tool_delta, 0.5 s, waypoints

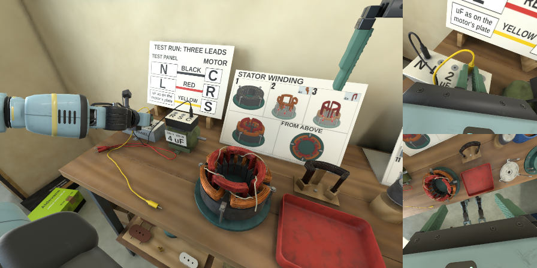R 251 74 202, 0 100 0, 87 0 -50, 110. L -226 354 606, 18 50 85, 98 2 -22, 11. Base. Camera 436, 0 59 81, 100 0 0

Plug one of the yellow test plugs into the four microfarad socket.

R503498501500500500500 L484499511498498496489 B500500500
